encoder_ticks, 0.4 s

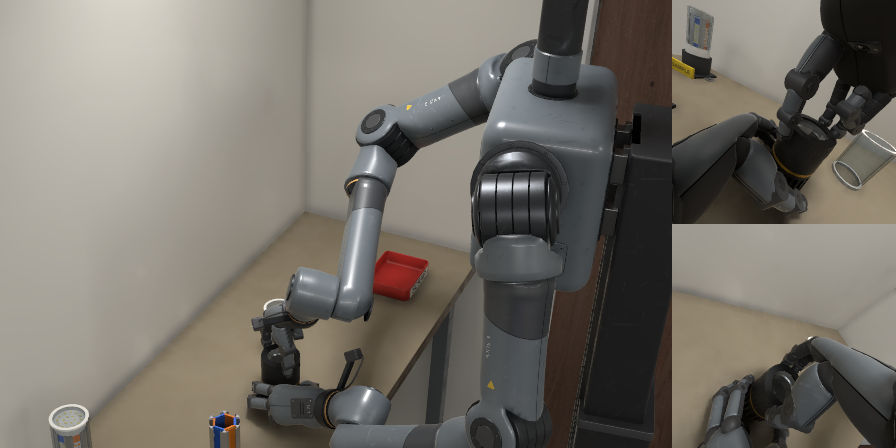R joints 58 20 -99 95 38 -99 153, 448 -1 86, -1 1 -100, 60 -80 -2, 59, tips 17 12 124, 27 87 125, 6 88 124, -14 43 56. L joints -11 18 -34 77 -139 -10 -138, 441 5 21, 38 -78 -50, -90 -44 -1, 76, tips 17 0 124, 28 -93 124, 6 -93 124, -13 -40 67. Torso joints 819. Camera 0 1388 1198, 22 -84 -50, -96 -26 3
2707,2273,926,3128,2480,924,3783,59,17,12,124,27,87,125,6,88,124,-14,43,56,1926,2253,1660,2918,470,1934,481,76,17,0,124,28,-93,124,6,-93,124,-13,-40,67,819

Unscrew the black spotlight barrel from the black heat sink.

2707,2274,927,3129,2480,923,3783,44,20,49,114,26,68,123,6,68,120,-13,43,56,1930,2241,1671,2917,471,1952,469,50,17,-11,124,27,-82,124,6,-83,124,-13,-40,66,819
